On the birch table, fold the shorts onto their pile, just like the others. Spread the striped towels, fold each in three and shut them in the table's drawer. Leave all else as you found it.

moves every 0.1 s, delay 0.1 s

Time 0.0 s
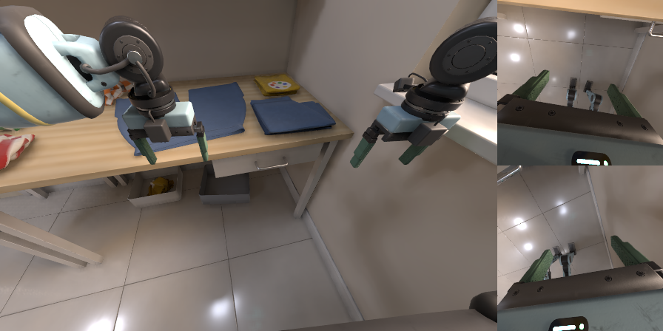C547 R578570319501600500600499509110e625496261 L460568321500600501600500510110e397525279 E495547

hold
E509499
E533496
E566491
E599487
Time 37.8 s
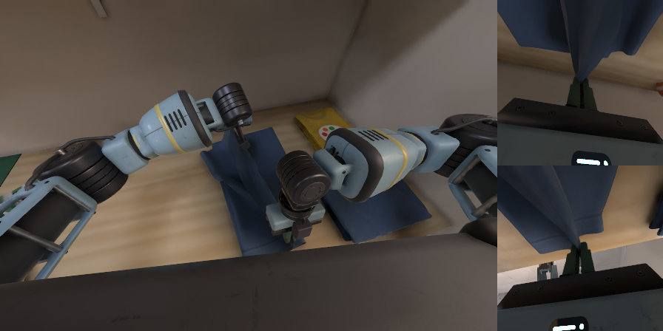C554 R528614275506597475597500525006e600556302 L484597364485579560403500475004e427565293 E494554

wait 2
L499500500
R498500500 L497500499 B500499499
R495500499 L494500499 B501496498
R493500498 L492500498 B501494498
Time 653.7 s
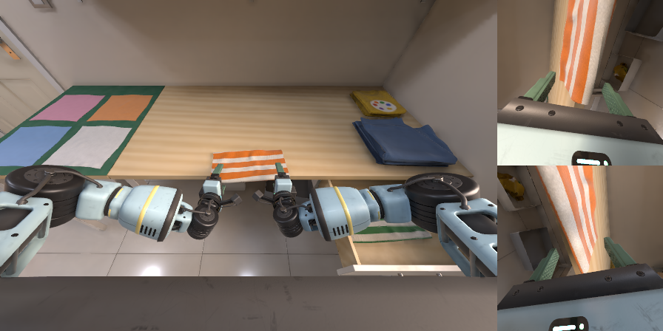C551 R529632345500534594500406534086e597576289 L475630344510534593500594465089e404571290 E500552

R500500501
hold
hold
R500499499500500500489 L500499498500500499489
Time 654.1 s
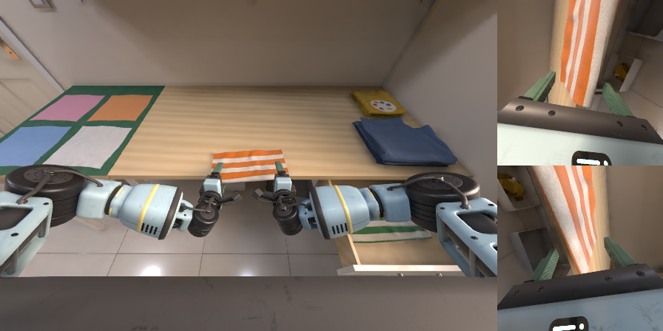C551 R529632346500535594500406535086e597576290 L475630345510534593500594466089e405571290 E500552

R500499498500500500477 L500499497500500499476
R500498497 L500499498
R500498497500500500480 L500498498500500501484
R500498498 L499498498
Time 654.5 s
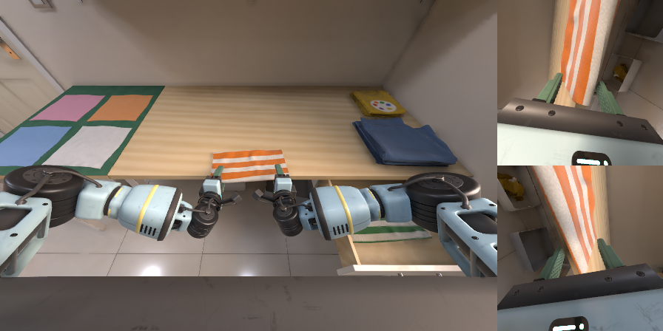C551 R529631345500535594500406535056e597576289 L475629344510534593501594465058e404571290 E500552

R501498499501500500487 L499499498501500500488
R501499498 L500499498
R500497499500500500487 L500498497500500500487
R500498498 L500498497
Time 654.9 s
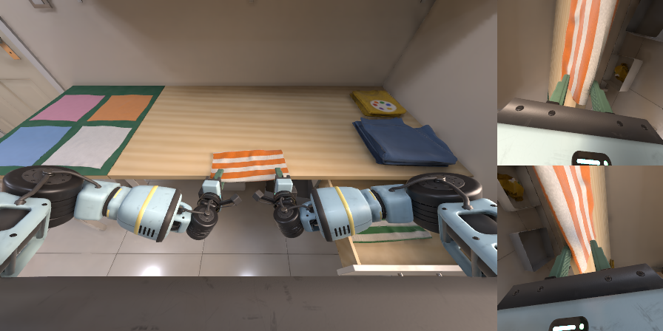C551 R529631344499535594500406535025e598575289 L475628343510534594500594466026e404571289 E500552

R500496499501500500488 L500498498500500500487
R500498498 L500499498
R500497499501500500493 L500498498500500500493
R500499498500500500493 L500498498500500500493
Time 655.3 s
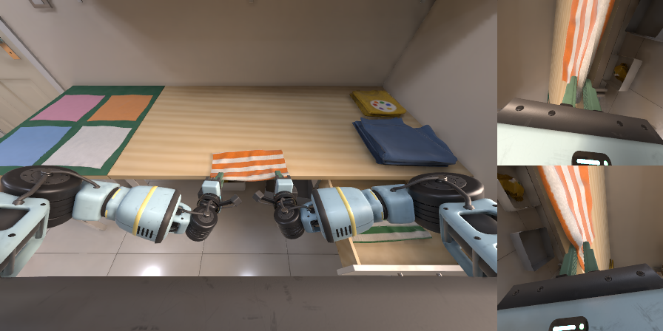C551 R529629343499534594500406534006e598575289 L475628342510534594500594466010e403571289 E500552

R500499497 L500499498
hold
L500500499
hold
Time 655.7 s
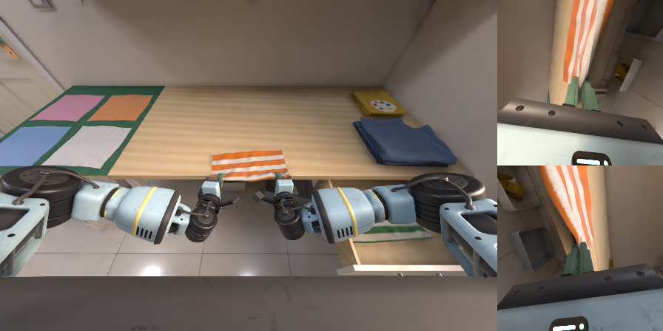C551 R529629342499534594500406534004e598575289 L475627341510534594500594466009e403571289 E500552

hold
R500496499497500500500 L500496499497500500500e498492503
R500491498494500500500 L500491498494500500500
R500486497492500500500 L500486497492500500500
R500484496490500500500e505481505 L500484496490500500500
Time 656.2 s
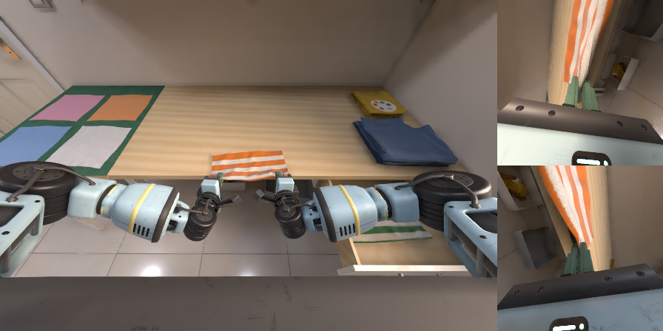C551 R529626342500540592500408540004e600572290 L475624340510539591500592460009e402566290 E500552

R500483496489500500500 L500483495488500500500
R500482497488500500500 L500483496488500500500
R500482497488500500500 L500482497489500500500
R500482497489500500500 L500481497489500500500e495475503
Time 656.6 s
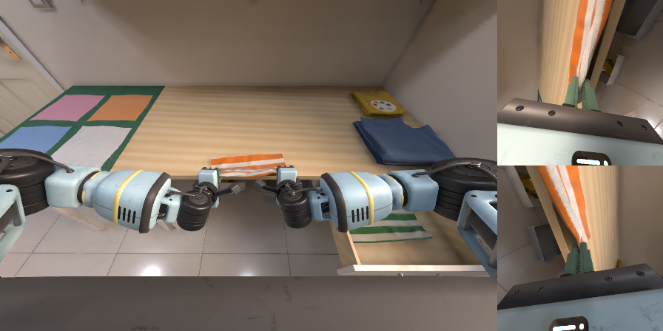C551 R529618340500555584500416555004e603563291 L475617338510554583500584445009e398558291 E500552

R500482496489500499500 L499482497488500500500
R500482497489500499500 L500482497489500500500
R500481497489500500500 L500482497489500500500
R500482497489500500500 L500481498489500501500
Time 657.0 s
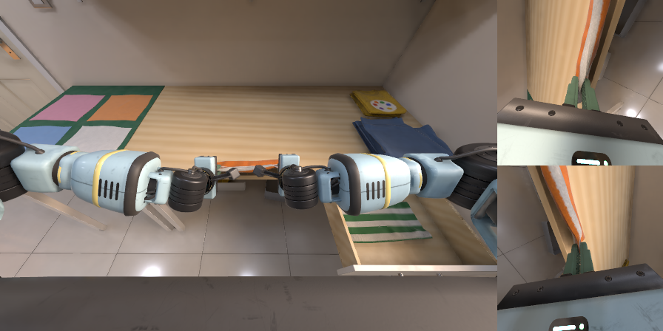C551 R529611339500566575499425566004e604557292 L475610337510566574501575433009e397550291 E500552

R500482497489500500500 L500481498489500501500
R500481498489500500500 L500482498488500500500
R500481498489500500500e500481502 L499482498489500500500
R500481498489500500500e499481502 L500481498490500500500
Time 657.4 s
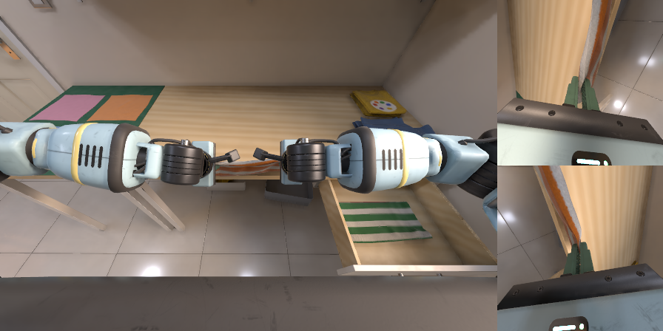C551 R529603338500578562500438578004e605550293 L475601336510578562500562422009e396541291 E500552

R500481498489500500500 L500481497489500500500
R500482497490500500500 L500482498490500500500
R500485498492500500500 L500485499492500500500e500486499
R500489499494500500500 L500489498494500500500
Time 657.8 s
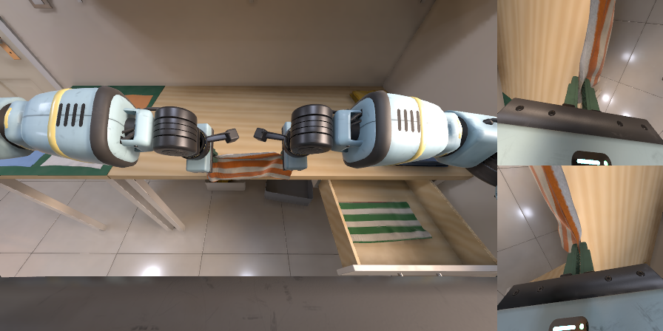C551 R529595337500587549500451587004e605544294 L475593335510587549500549413009e396535291 E500552

R500494500 L500493499496500500500
R500498500499500500500
hold
hold
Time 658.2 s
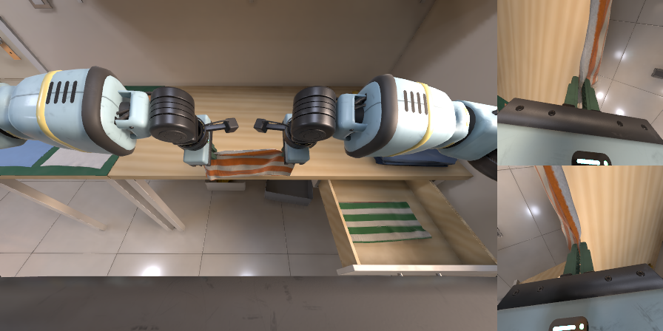C551 R529592337500590544500456590004e604542294 L475590335510590543500543410009e396532291 E500552

hold
hold
hold
hold
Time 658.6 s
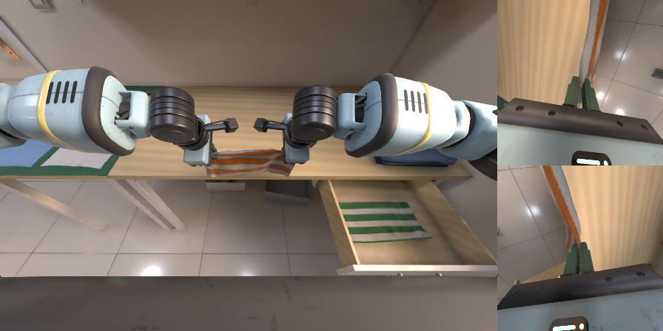C551 R529592337500590544500456590004e604542294 L475590335510589543500544410009e396532291 E500552

hold
hold
hold
hold
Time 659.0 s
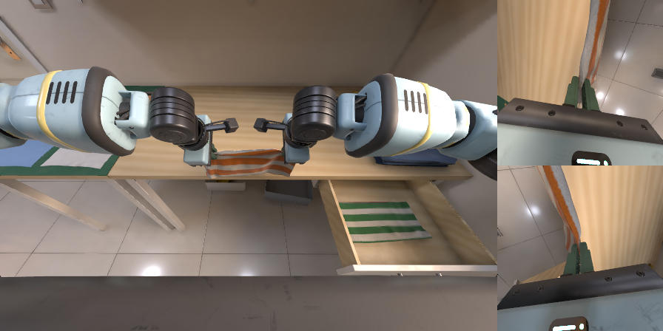C551 R529592337500590544500456590004e604542294 L475590335510589543500544410009e396532291 E500552

hold
hold
B500499499
B501496494
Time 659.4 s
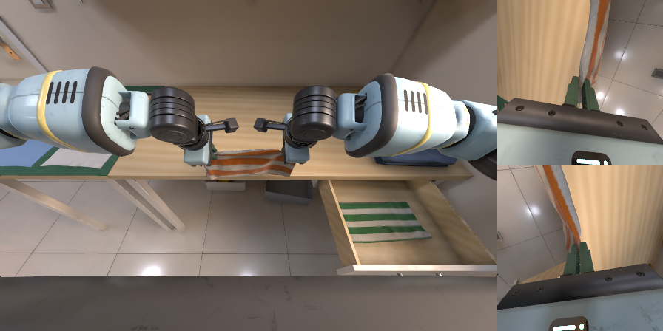C551 R529592337500590544500456590004e604542294 L475590335510589543500544410009e396532291 E500552

B502490487
B502484480
B502478473
B502473467
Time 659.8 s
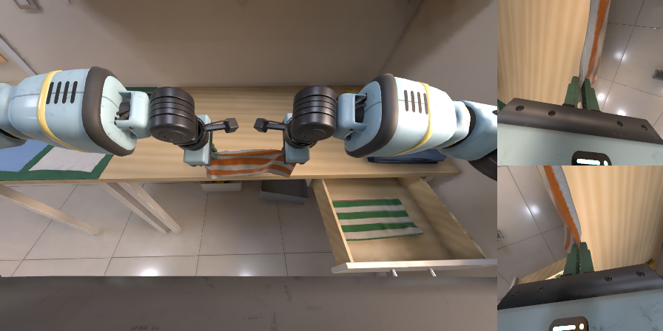C551 R529592337500590544500456590004e605542294 L475590335511589543500544410009e397532291 E500552

B503470462
L501500500 B503468459
B503466457
B503465456
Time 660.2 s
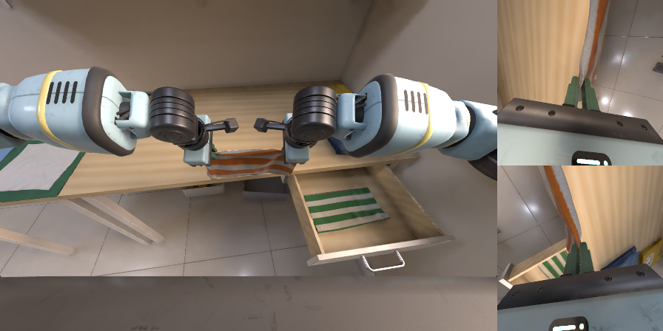C551 R529592337500590544500456590004e608542293 L475590335511589543500544410009e400532293 E500552

R501500499 B503466456
B502468458
B502470462
B503474467
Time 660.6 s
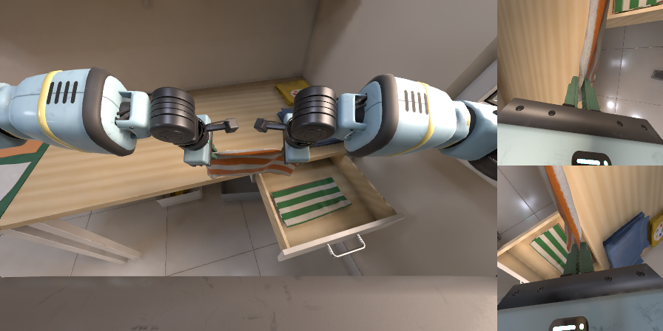C552 R529592337500590544500456590004e604542294 L475590335510590543500544410009e396532291 E500552

B502478472
B502483478
B501489485
B501495493
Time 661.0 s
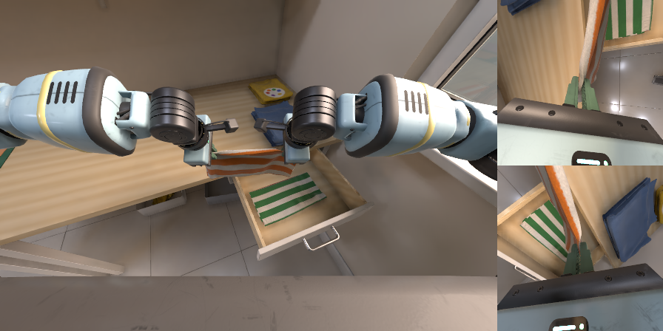C551 R529592337499590544500456590004e604542294 L475590335510590543500544410009e396532291 E500552

hold
hold
hold
hold
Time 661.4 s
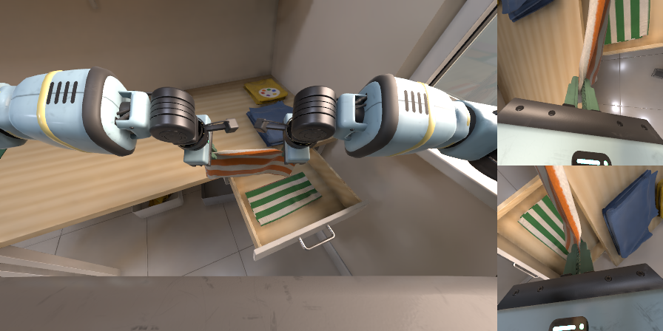C551 R529592337500590544500456590004e604542294 L475590335510589543500544410009e396532291 E500552

hold
hold
hold
hold
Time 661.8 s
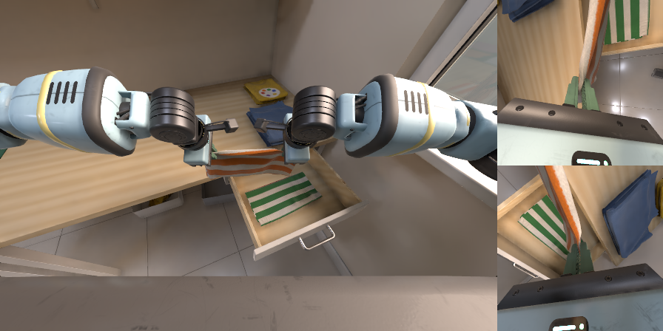C551 R529592337500590544500456590004e604542294 L475590335510589543500544410009e396532291 E500552

hold
hold
hold
hold
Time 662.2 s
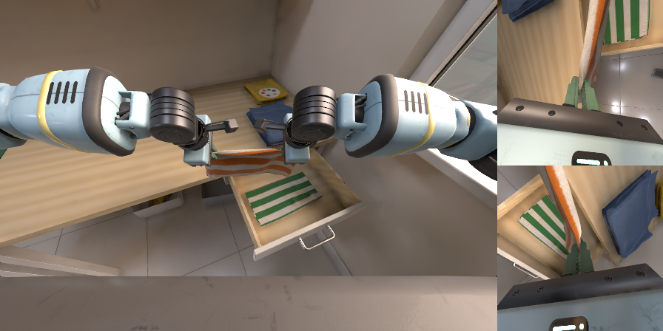C551 R529592337500590544500456590004e604542294 L475590335510589543500544410009e396532291 E500552

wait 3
R507500505500498500500 L508500500500498500500
R514500510500497500500 L517500500500496500500
R522501515500495500500 L525501501500495500500
R526502518500494500500 L529502501500494500500
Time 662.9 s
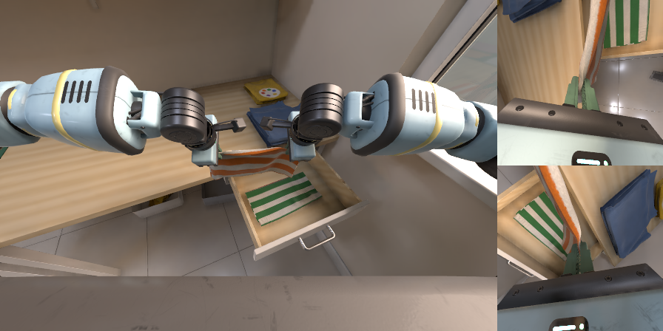C551 R533592340498590544497456590004e607542293 L480590335509589544504544410009e400532293 E500552

R526502518500493500500 L530503501500493500500
R525503518500493500500 L529504501500493500500
R523504517500493500500 L527504501500494500500e533500510
R522505516500493500500 L525504501501494500500e532499508
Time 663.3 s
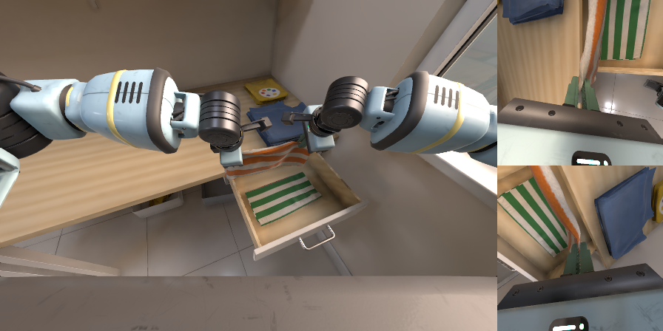C551 R545593348494590543487456589004e615543287 L493592336504590544513543411009e414533299 E500552

R519505514501494500500 L522505502501493500500
R517506513501494500500 L519506502500493500500
R514507512500493500500 L516507501500493500500
R512507511500493500500 L514507501500493500500
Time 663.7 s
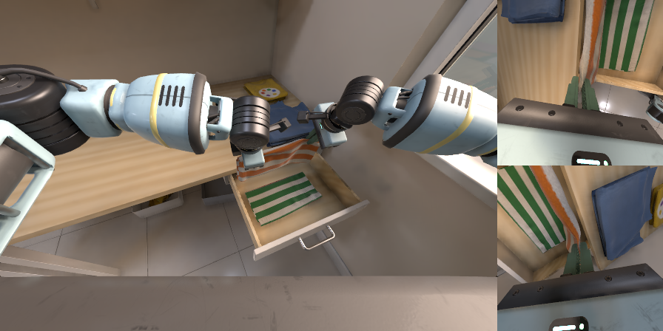C551 R553596354489590543478456587004e619544284 L503594337499589545522544413009e427534302 E500552

R509507509500493500500 L511508501500493500500
R506508508500494500500 L508508501500494500500
R503508507501495500500 L505509501500495500500
R501510506501495500500e499501501 L502510500501495500500
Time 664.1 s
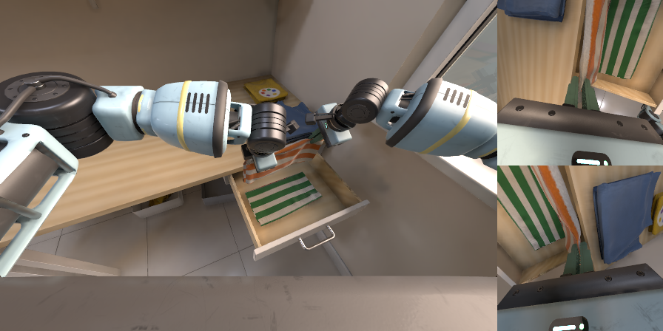C551 R557599358485590541470456584004e621546282 L507598337495589544531544415009e434536303 E500552

R499513504 L500513500
R498516504 L499516502
R498520504 L499520503
R499523504 L499524503e503510500
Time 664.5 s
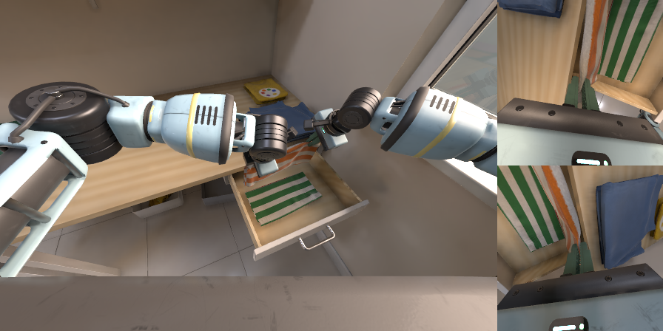C551 R556606360484590541467455583004e620548283 L507604338493589545534544417009e436540303 E500552

R499526503501500501500 L499525503501500500500
R499526503 L498526504
R499523502 L498523503
R499517502 L499517503
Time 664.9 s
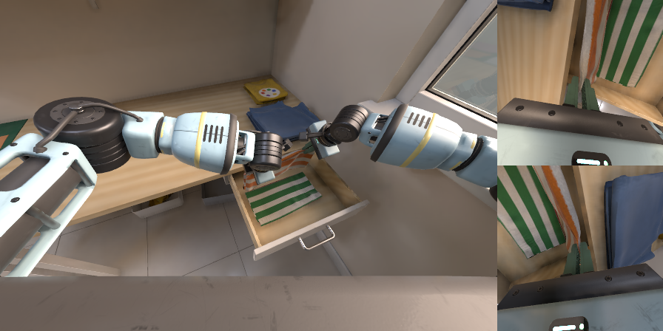C551 R556617361483589542467455583004e618553284 L506615339493589546534545417009e437545303 E500552

R499509500 L500509502
L500503500
hold
hold
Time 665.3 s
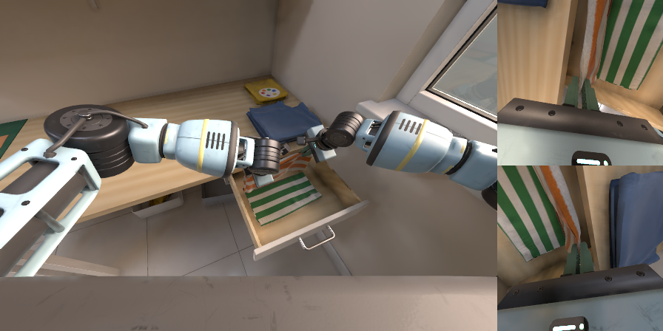C551 R556620361483589542467454583004e617556284 L506619340493589546533545417009e438548303 E500552

hold
hold
hold
hold
R500499501
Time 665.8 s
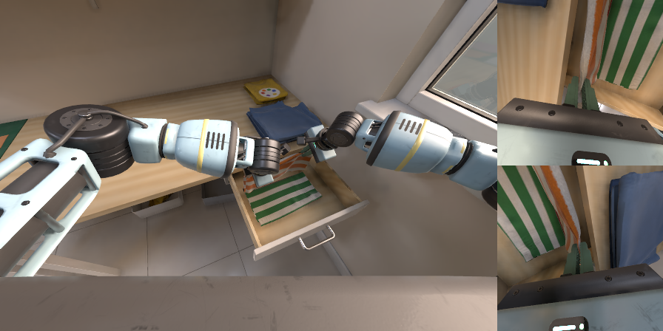C551 R556620361483589542467455583004e617556284 L506619340493589546533545417009e438548303 E500552

hold
R499500500
hold
hold
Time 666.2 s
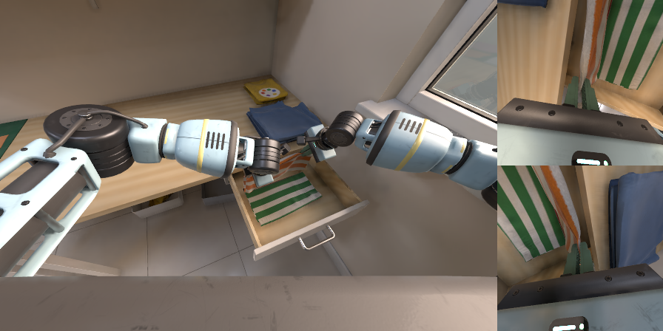C551 R556620361483589542467454583004e617555284 L506619340493589546534545417009e438548303 E500552

hold
hold
hold
L500501500
R501503503 L500503503
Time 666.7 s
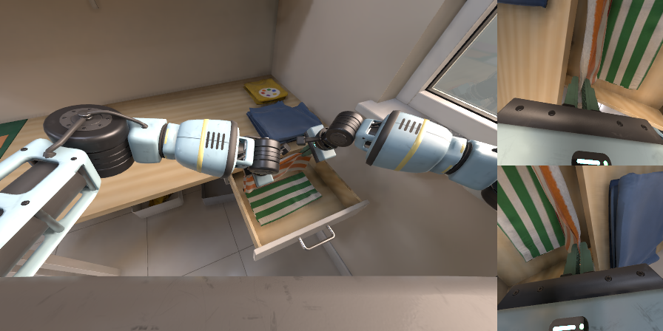C551 R555620361483589542467455583004e617555284 L506619340493589546534545417009e438548303 E500552

R502507506 L501507506
R502511508501500500500 L503511507501500501500
R503513507 L504513507
R503513505501500501500 L503513505501500500500
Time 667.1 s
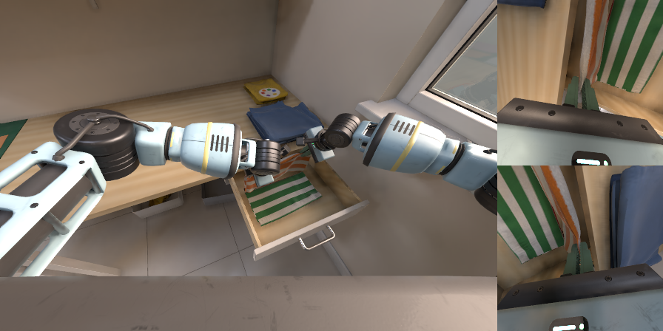C551 R556624364483589543467454582004e616557285 L507623342492588546533546418009e439550303 E500552

R503512502 L503512502
R503511498 L503511498
R504511494 L503511494
R504512491 L504511491e505504499
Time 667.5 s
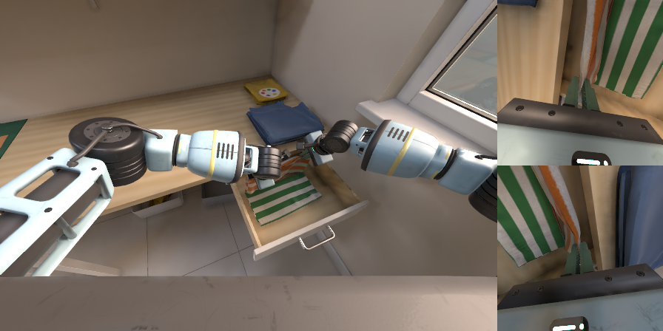C551 R558630364482588543467453582004e616560284 L509629342492588547533547418009e442555302 E500552

R504511489 L505511488e506503499
R504510488 L505510488
R505509489 L504509488
R505509489e507500494 L504508488
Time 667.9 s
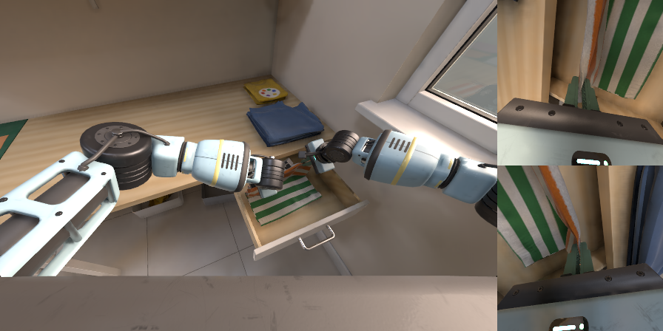C551 R560634359482588543467453582004e618562282 L510633338492588547533547418009e444556302 E500552

R505509489 L504509488
R504509489 L504509489
R504510489499500499500 L505510489499500500500
R505511489498500499500 L505511489498500499500
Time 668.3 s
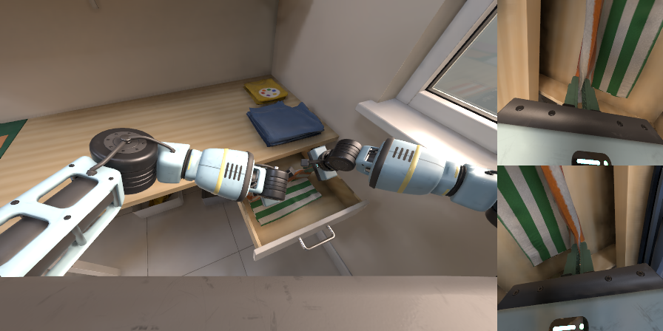C551 R562638354482588543467453582004e621562279 L512637333492588547533546418009e446559301 E500552

R505511489497500499500 L504511490497500499500
R504511490497500499500 L503511490497500499500
R503512490497500499500 L504511490497500499500
R504513490496500498500 L504512490497500498500
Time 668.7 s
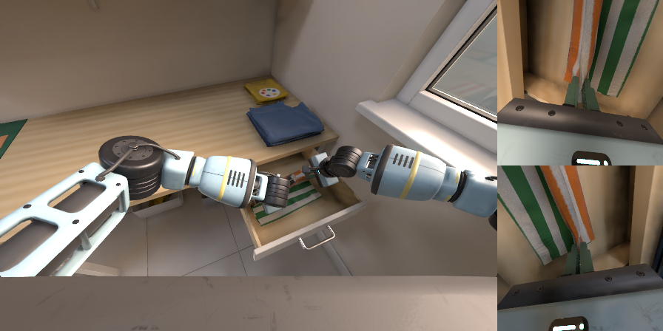C551 R564643350484590540466457584004e622564277 L514642328494590543534543416009e447563300 E500552

R504513490496500498500 L504512490496500498500
R503512491495500498500 L503513490495500498500
R504512491494500498500 L504513490494500498500
R504513491494500498500 L504513490493500498500e501505498
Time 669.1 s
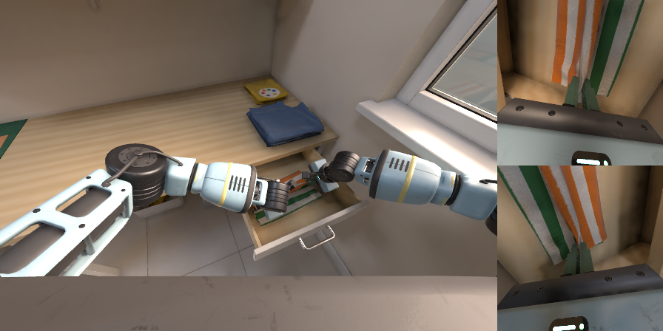C551 R566649345487594532465465587004e622565277 L516648323497593536535535413009e447568299 E500552

R504513490493500497500 L504511491493500497500
R503510491493500497500 L504509492494500497500
R502507493495500498500 L502508493495500498500
R501503497497500499500 L501504496497500499500
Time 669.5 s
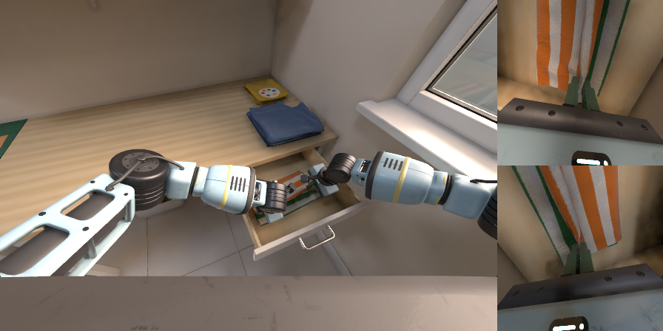C551 R567653341490597524464474590004e620566278 L518652320500596528536526410009e447569298 E500552

R501501499
hold
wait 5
R500501499500500500505 L500500499499500500500
R501501497499500499516 L501500497498500499511
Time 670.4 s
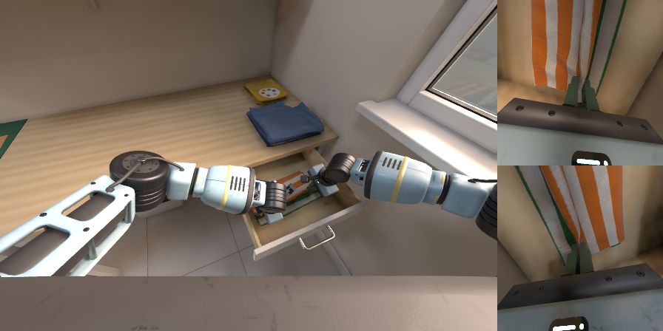C551 R567654341491597522464476590004e620567278 L518653319501597526536524410009e447570298 E500552

R502501495498500499500 L501501495498500499500
R502500495497500499513 L502502494498500499515
R503501494497500499500 L503502494497500499500
R503501493497500499511 L503501493496500499511
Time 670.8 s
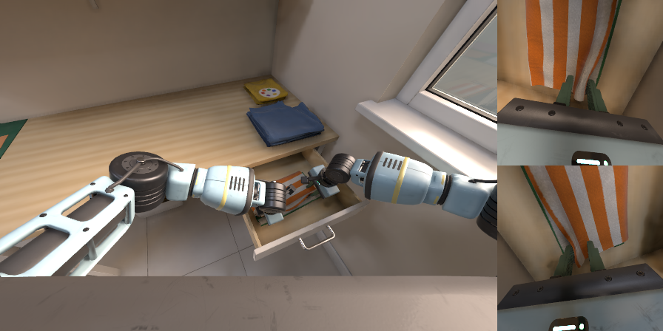C551 R568654339492598519464479591033e620566278 L518653317502597523536521409033e447571298 E500552

R503501492497500498500 L503500492497500498500
R503500492496500498500 L503500492497500498500
R503500491495500498500e500495502 L503500491495500498500
R504500490495500498500 L504500489494500498500
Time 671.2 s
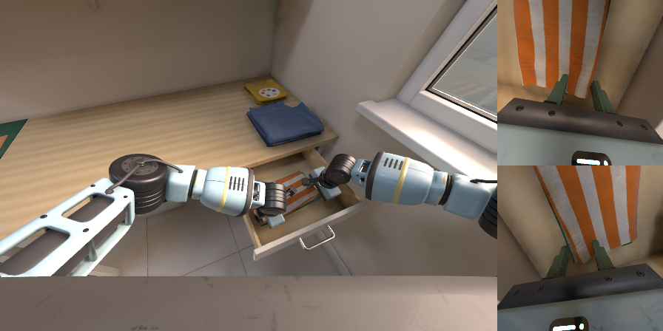C551 R569655335495599513463486592044e620565278 L520653313505598517537515408044e446572297 E500552

R505500488494500498500 L505500488495500498500
R505500487494500498500 L505500488495500498500
R504500489494500498500 L505500489494500498500
R503499491495500498500 L504499491494500498500
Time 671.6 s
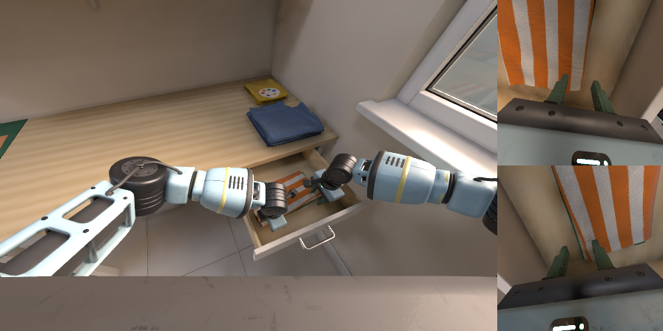C551 R571655330498600506463494593044e621565278 L522653309507599510537507407044e446573297 E500552

R502497495 L502497495
R501493498 L500493498
R501485499 L500485500e498489505
R501478500 L500478500501500500500
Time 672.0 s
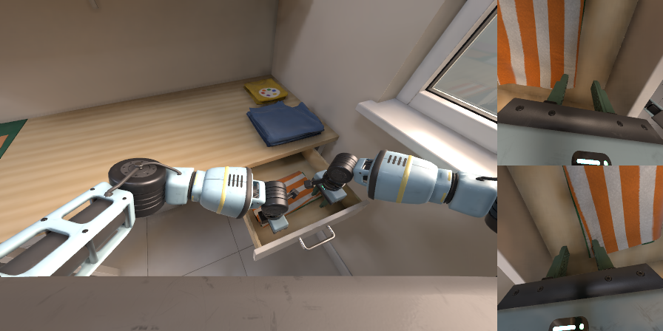C551 R572652328499600502463498593044e622563278 L523651306509599505537501407044e445572297 E500552

R500474500501500500500 L500475500501500501500
R499473500502500501500 L500473501502500501500
R500474501503500502500 L499473502504500501500
R499474502505500502500e510486493 L499474501505500502500
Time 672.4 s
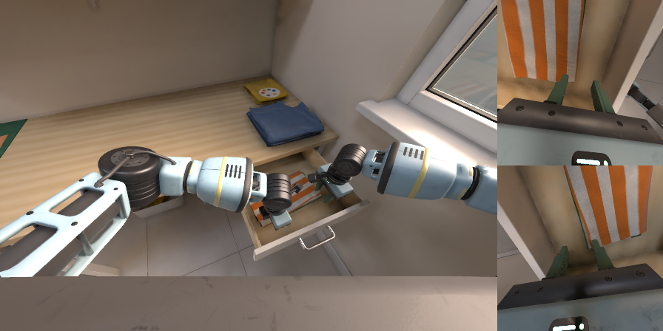C551 R572642328499600503463496593044e625559276 L523641306508599507537504407044e444567299 E500552

R499472502506500502500 L499473502506500503500
R499471502506500502500 L499471503506500503500
R499470503506500502500 L499470504506500502500e502478504
R499470503505499502500 L498470504505500502500e502477504
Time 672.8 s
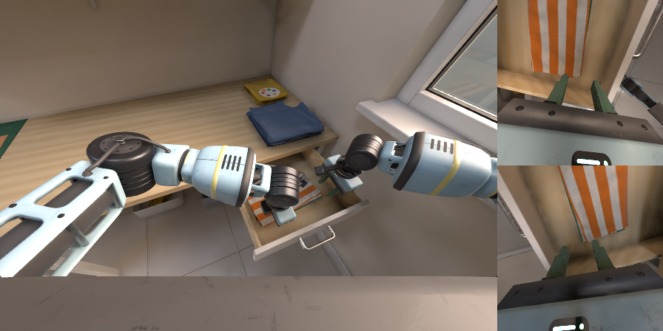C551 R572630329495599512463487592044e629553273 L522629307505599516537513408044e445560301 E500552

R499474503504499502500 L498474503504500502500
R500481502503500502500 L499481502503500502500
R499489502 L500489501502500501500
hold
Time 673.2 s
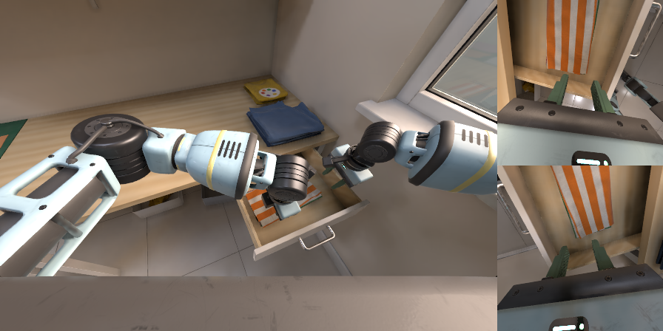C551 R571618330492598519463480591044e632550270 L522617309502597522537520409044e445552303 E500552

R500500500
hold
R500500499501500500500 L499500500
R499502495502500500500 L493497500501501500500
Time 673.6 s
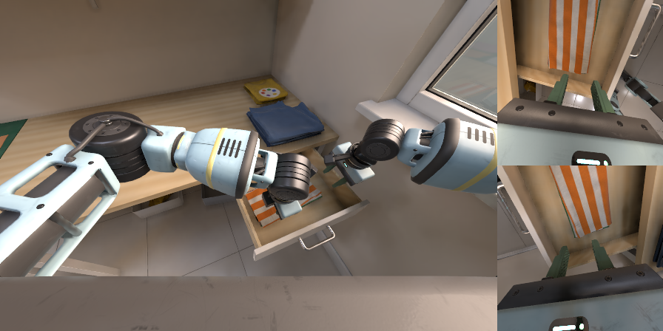C551 R571617330492598519463480591044e632549270 L522616309502597523537521409044e445551303 E500552

R499505491503500501497 L486493500502502500503
R498507487504500502500 L478489501502503499500
R498508483505500502500 L473487501502504499500
R498508482505500502500 L471487500503504500500
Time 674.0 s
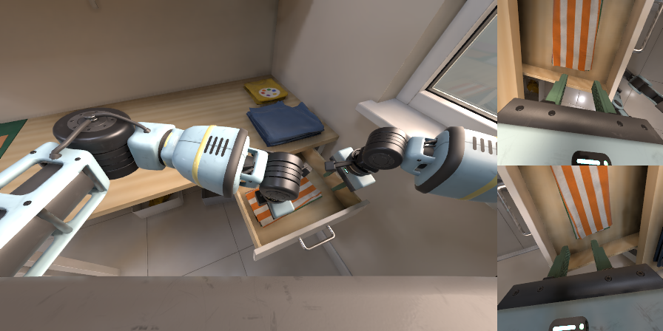C551 R571620326490596524464474589041e635551264 L514613309504597526534523409047e435548303 E500552

R498508482505500502500 L471488500503504500500e469487498
R498508481505500502500 L471488501503504499500
R498508481505500502497 L470489501503504499503
R498508481505500503500 L470489500503505500500
